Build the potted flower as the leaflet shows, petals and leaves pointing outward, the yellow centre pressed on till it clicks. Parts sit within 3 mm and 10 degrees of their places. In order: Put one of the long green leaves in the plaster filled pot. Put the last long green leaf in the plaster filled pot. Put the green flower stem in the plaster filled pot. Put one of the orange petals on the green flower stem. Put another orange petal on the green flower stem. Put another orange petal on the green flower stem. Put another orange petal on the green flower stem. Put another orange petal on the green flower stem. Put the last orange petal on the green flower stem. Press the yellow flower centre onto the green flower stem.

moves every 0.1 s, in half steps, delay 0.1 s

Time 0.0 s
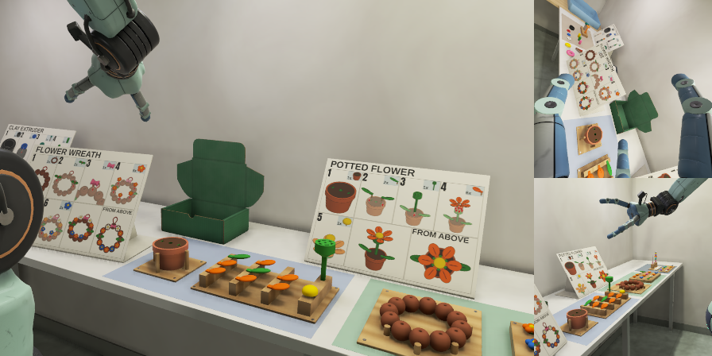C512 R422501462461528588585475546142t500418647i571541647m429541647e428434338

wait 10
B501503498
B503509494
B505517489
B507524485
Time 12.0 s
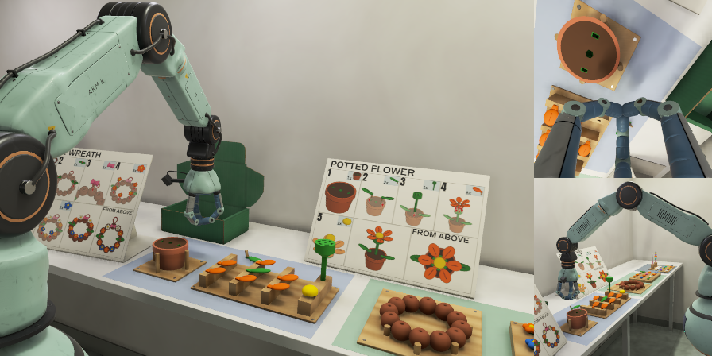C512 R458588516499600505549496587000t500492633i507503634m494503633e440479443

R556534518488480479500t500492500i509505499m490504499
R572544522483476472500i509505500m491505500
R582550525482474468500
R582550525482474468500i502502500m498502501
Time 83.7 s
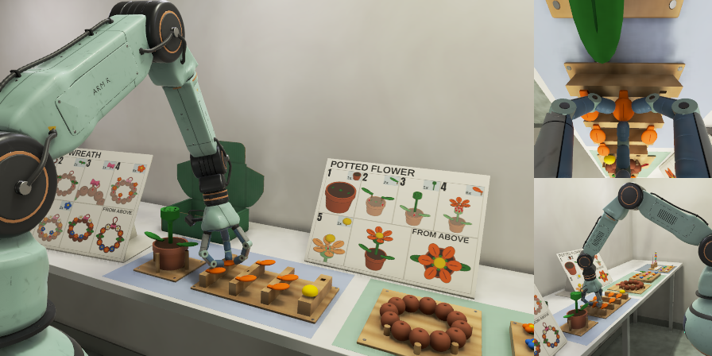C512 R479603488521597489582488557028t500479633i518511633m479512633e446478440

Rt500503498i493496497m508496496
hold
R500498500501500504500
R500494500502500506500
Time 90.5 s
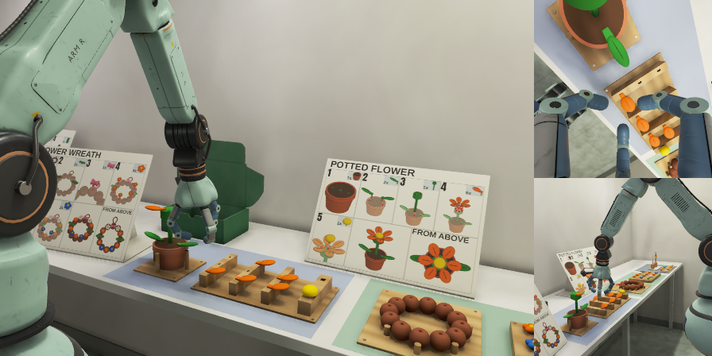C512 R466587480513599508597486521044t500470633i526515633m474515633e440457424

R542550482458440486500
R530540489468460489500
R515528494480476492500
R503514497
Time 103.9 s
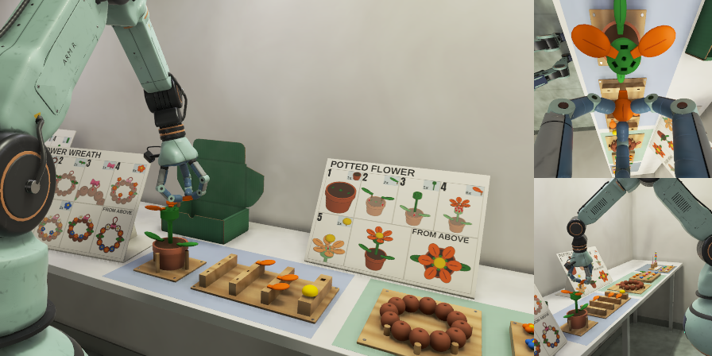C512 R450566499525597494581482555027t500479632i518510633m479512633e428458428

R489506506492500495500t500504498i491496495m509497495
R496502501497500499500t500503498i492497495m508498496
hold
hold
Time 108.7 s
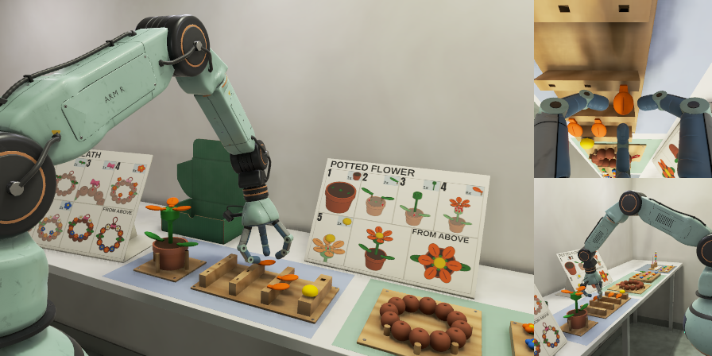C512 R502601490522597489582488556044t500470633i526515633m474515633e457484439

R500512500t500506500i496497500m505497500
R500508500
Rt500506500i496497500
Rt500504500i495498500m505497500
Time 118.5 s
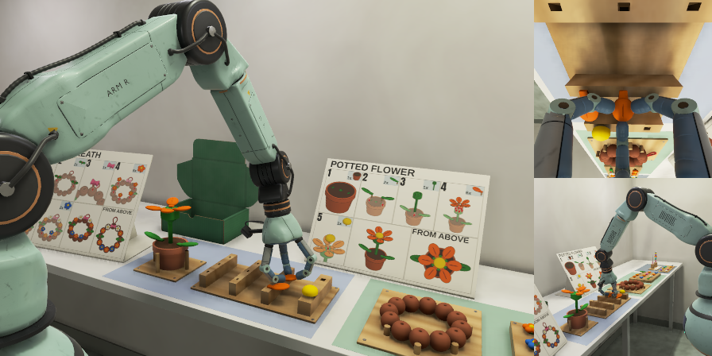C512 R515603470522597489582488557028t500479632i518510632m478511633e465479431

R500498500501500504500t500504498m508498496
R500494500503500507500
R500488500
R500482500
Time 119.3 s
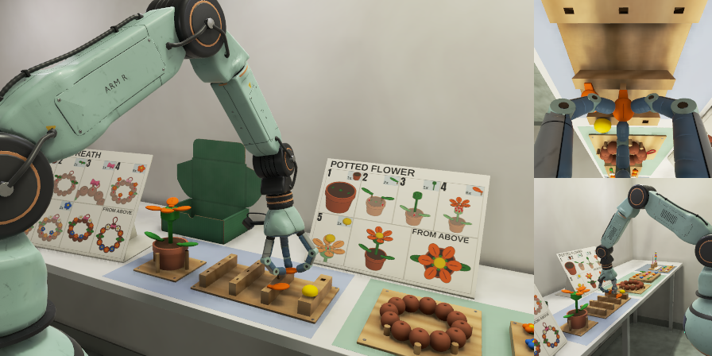C512 R515598471519598491582489557028t500480632i518510633m479512632e464474428

R469460514516484498500
R450446525523476498500
R430438537527468498500i492496496m508496496
R420436543526462497500t500504497i491496495
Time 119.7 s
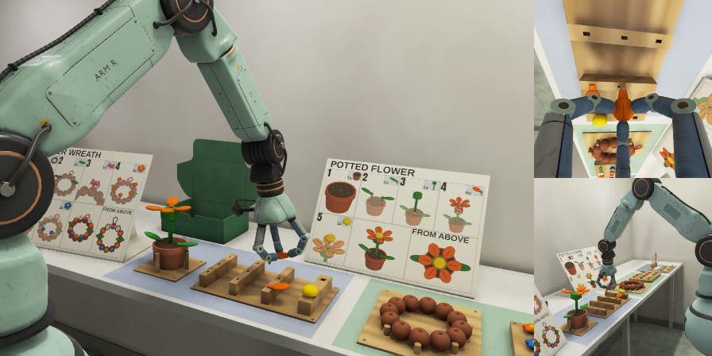C512 R506588476521598508572479566028t500480632i518510633m479512632e455462422

R415434547522458496500t500505497i490495495m510495495
R412436550514458497500i490495494
R410440551506458498500
R409444553500458496500
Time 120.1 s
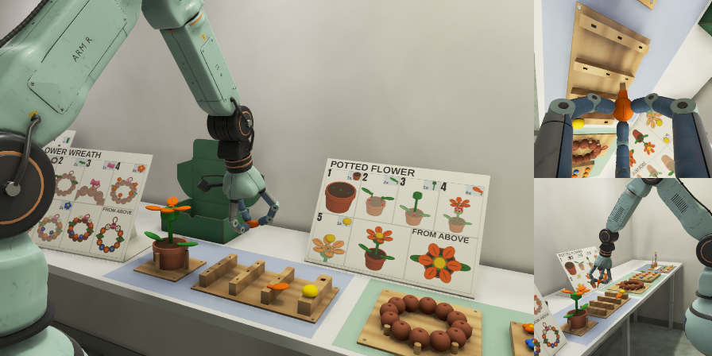C512 R487573487518594528548467581027t500479632i518510633m479512633e444452416

R408448556493458494500
R404452557486458492500t500504497i491496495m509496495
R402462558483462489500t500505497i490496494m510496494
R402474558482464487500t500504497i491496495m509496495
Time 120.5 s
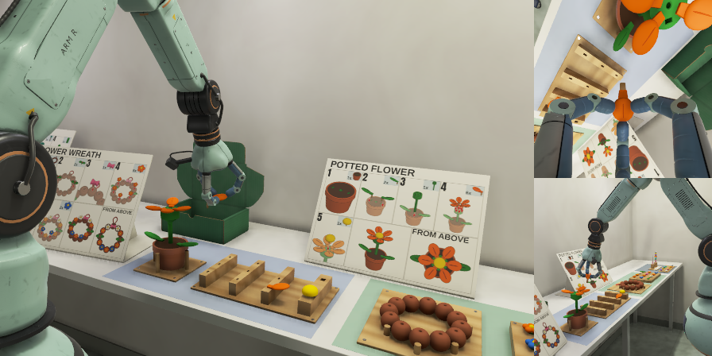C512 R466562499515595526518471594027t500479632i518510633m479512633e434451417

R415500551484470487500t500503498i492497496m507497496
R434526540486478486500
R462534523492486490500
R486528509496490495500
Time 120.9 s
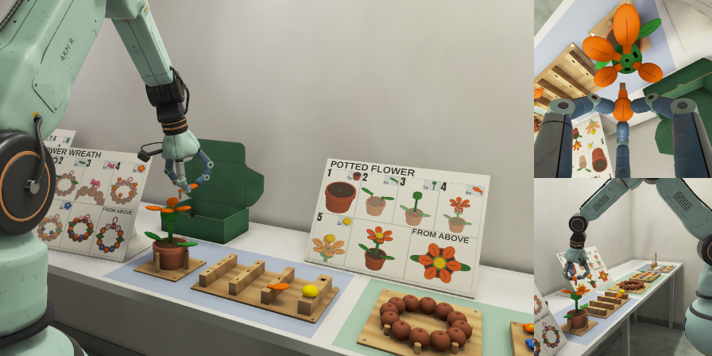C512 R449564509521596519496482598027t500479632i518510633m479512633e428456426

R498516501
hold
R500500500500500500500
hold
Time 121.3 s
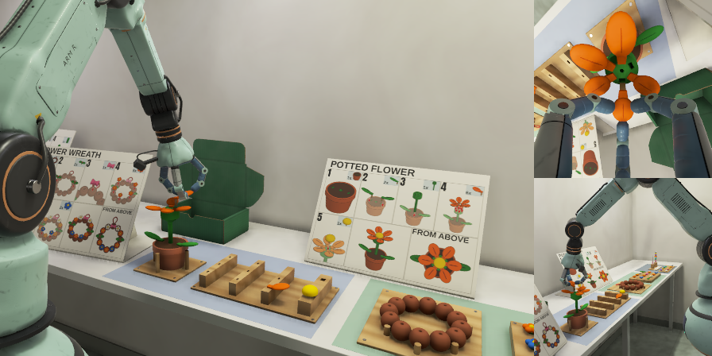C512 R449567510522596518493483598027t500479632i518510633m479512633e428457427

hold
R499504498502500499500
R499506496506498498500
R499506498
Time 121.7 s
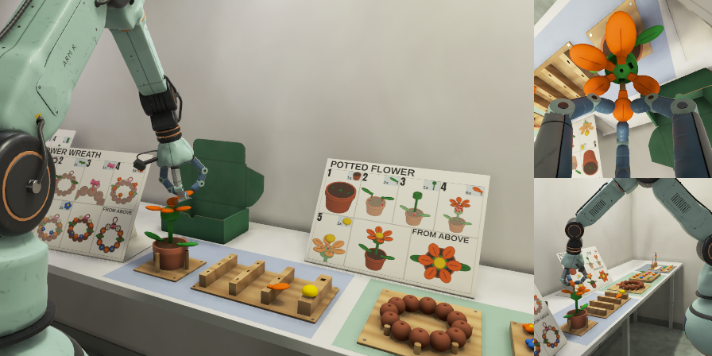C512 R449567510522596519492482598027t500479632i518510633m479512633e428457427

R500506500
R500508500
R500510500
R500510500
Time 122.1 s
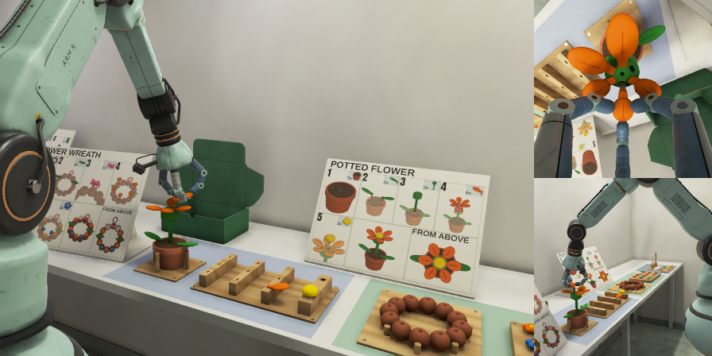C512 R448569510522595521491481598027t500479632i518510633m479512633e428457427

R502510499
R502508499
R500506500t500502499i494498497m506498497
R500504500t500501500i498499499m502499499
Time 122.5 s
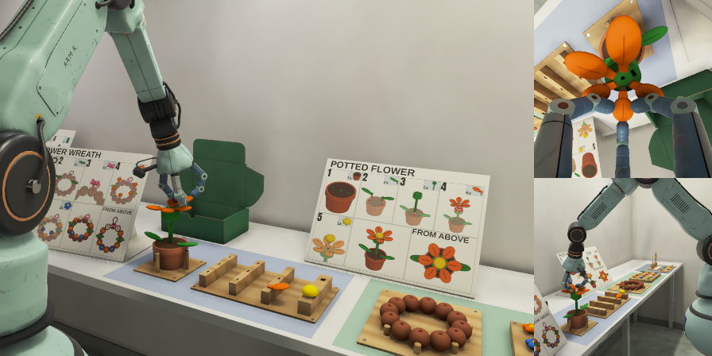C512 R449571510522595521492481598027t500479632i518510633m479512633e428458428

R500504500t500499500i501501500m499501500
Rt500497500i503502500m497502500
Rt500496500i503502500m497502500
Rm498501500
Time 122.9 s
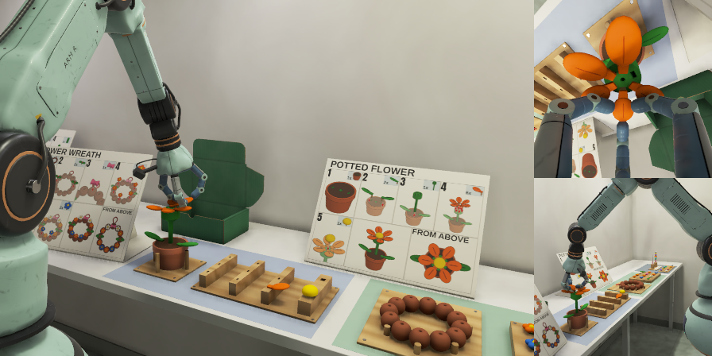C512 R449571510522595520491481598031t500478632i519511633m477513633e428458428

Rm500499500
R500502500t500498501m501499500
R500500500t500497501
R500492500
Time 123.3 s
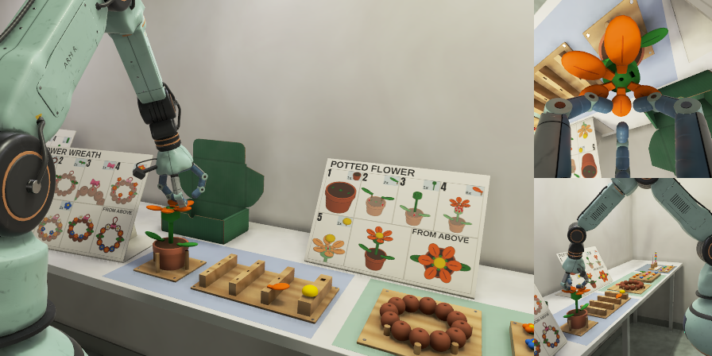C512 R449571510522595520491481598033t500476632i521512633m477512633e428458428

R502482499t500494501i505503500m497502500
R517472487501504502500t500495500
R534468472501508504500t500497500
R559486452505516509500
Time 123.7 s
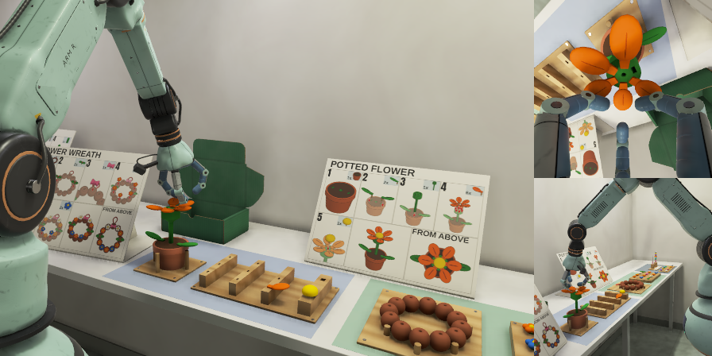C512 R451566508522595520494481598042t500470633i525514633m475514633e429455424

R581510436509526512500m500501500
R590526428509534514500m500501500
R590534426509540514500
R588540427508544510500
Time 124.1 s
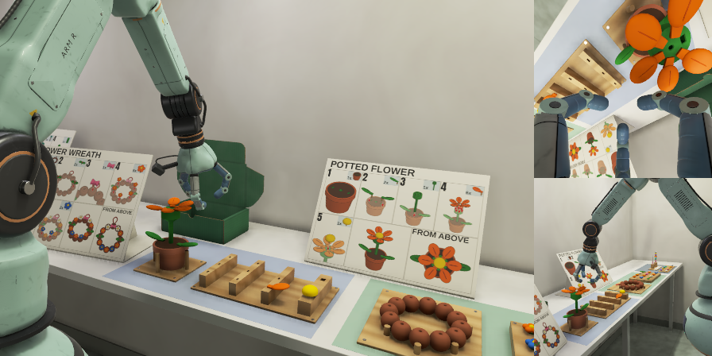C512 R469569493518596523517474595044t500470632i526514633m474515633e438451417

R587544429505546509500
R587548429500548506500
R585550432495550504500
R584554434490550502500
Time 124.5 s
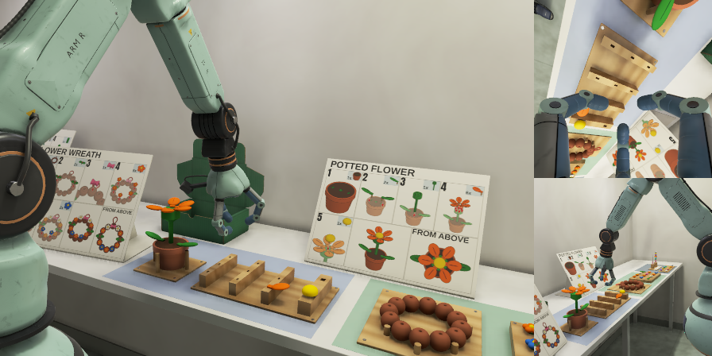C512 R488579477519596519550474582044t500470632i526514633m474515633e447454417

R584556434483548500500
R574554442478542498500
R562550453475536496500
R540540470480526497500
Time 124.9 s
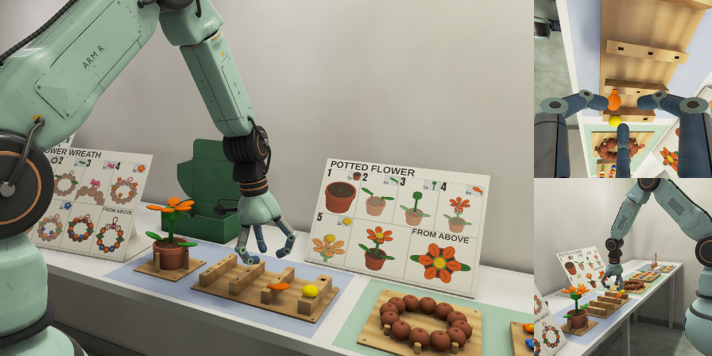C512 R505592463521598500576484563044t500470632i526515633m474515633e458464422

R522530485488514496500
R509516495495506498500
R502504499497502499500
hold
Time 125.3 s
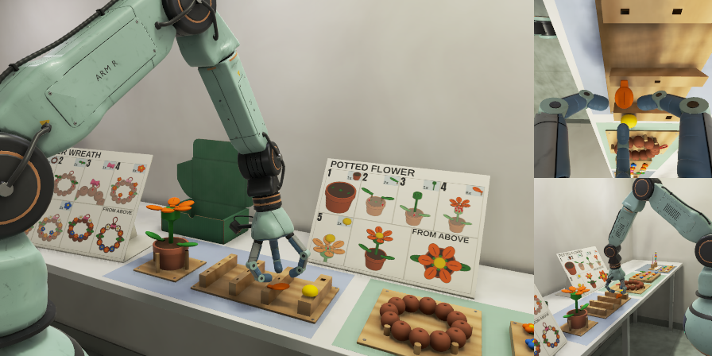C512 R509597459521597490582488556044t500470632i526515633m474515633e461468424

hold
R501510502
R501518502
R500522500
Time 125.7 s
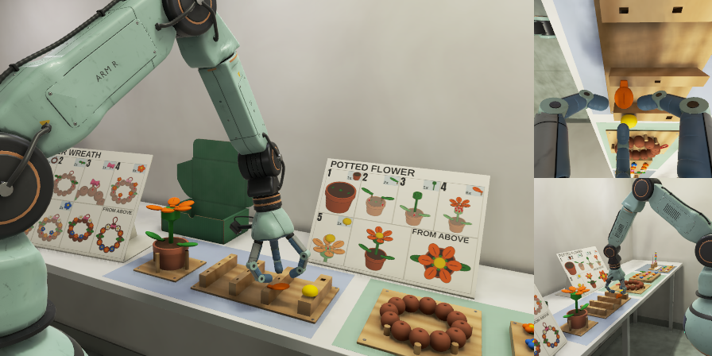C512 R509598459522597489582488556044t500470632i526515633m474515633e462470425

R500522500
R500518500
R500512500t500506500i495498500m505497500
R500508500
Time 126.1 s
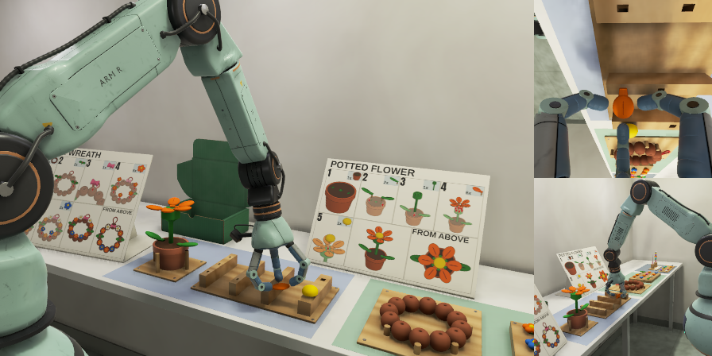C512 R510603459522597489582488556044t500470632i526514633m474515633e463472427

Ri495498500
Rt500503500i495497500m505497500
Rt500503500i495497499m500500499
hold
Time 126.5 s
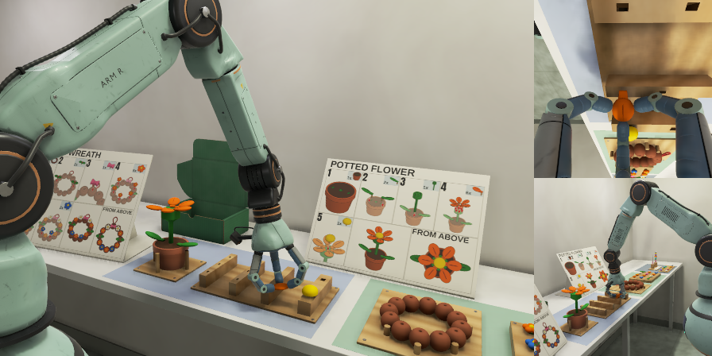C512 R510603459522597489582488556031t500476633i520512633m479512633e463472427

Rt500503500i495497500m500500499
Rt500503500i501500500
Rt500499500i499499500
Rt500502498i496497497m505497498
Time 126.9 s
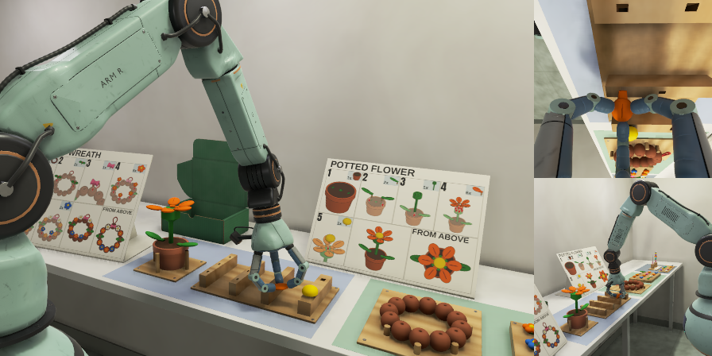C512 R509603459522597489582488556028t500479633i517510633m478513633e463472427

Rt500504497i492495495m508495496
Rt500503497i494496496m506496496
Rm506497497
hold
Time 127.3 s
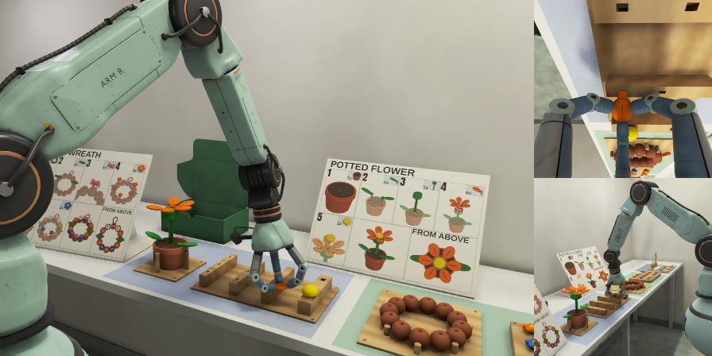C512 R510603459522597489582488556028t500478632i517510632m479512632e463472427

R500498500501500504500t500504498
R500494500503500507500
R500488500
R499482498
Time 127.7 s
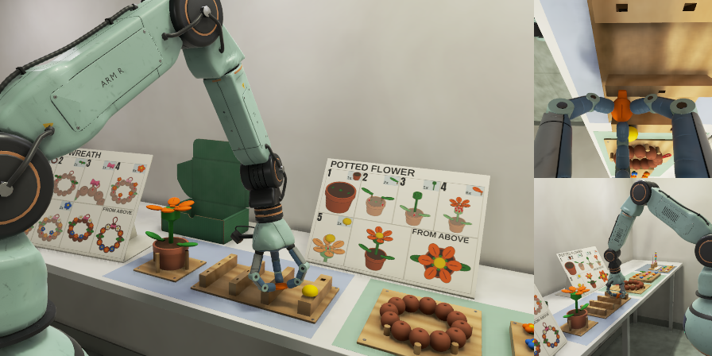C512 R510603459519598490582490556028t500478632i517509632m479512632e463472426

R499478498
R498476501501498502500
R493476503503494501500
R486476507505486502500
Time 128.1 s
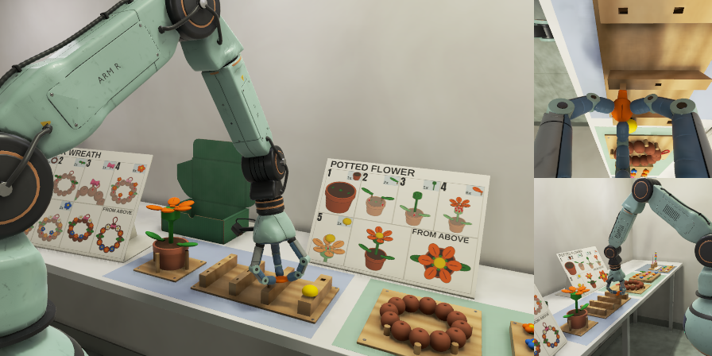C512 R509598459518598491582490557028t500478632i517509632m479512632e461468424

R468466518510474503500
R451454529514462503500
R441450535515448501500
R435452537515436499500t500505497i493496496m507496496
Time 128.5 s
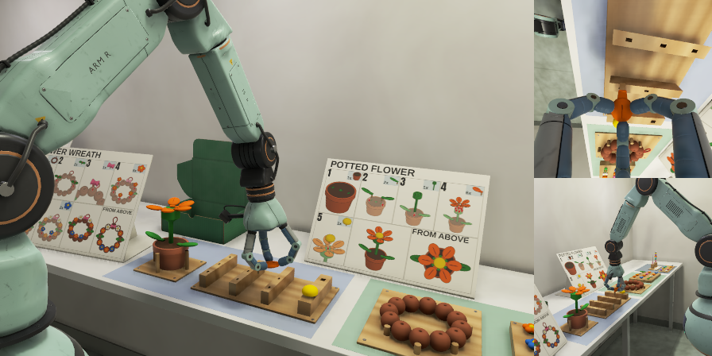C512 R501589465518598504566485574028t500478632i517509632m479512632e454459419

R431454539511422496500i492496495m508495495
R431456539508412493500t500506497i492495495m509495495
R432458540500406489500
R432460540495406487500
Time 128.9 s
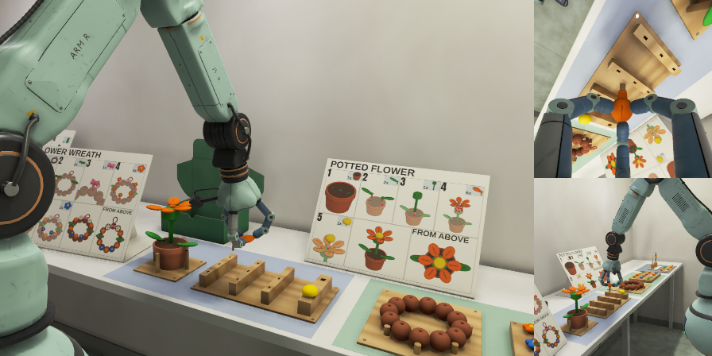C512 R486579474516597521511478597027t500478632i517509632m479512632e445451414

R429460544493404488500
R429462544493406486500
R429464544494406485500
R429464544496404484500
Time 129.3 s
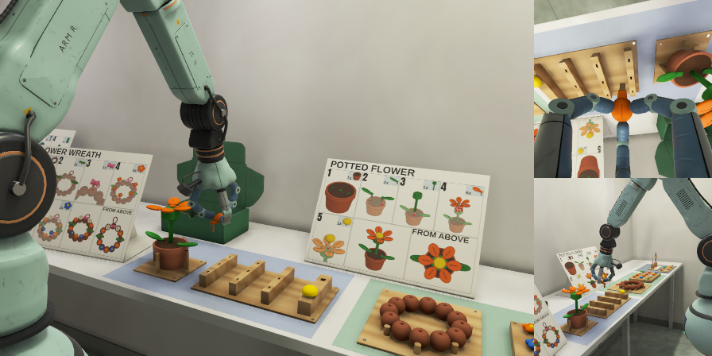C512 R470570484511596525441486580027t500478632i517509632m479512632e437448412

R429466544496404484500
R427470544495404487500
R428472546495408491500
R428476548492410496500
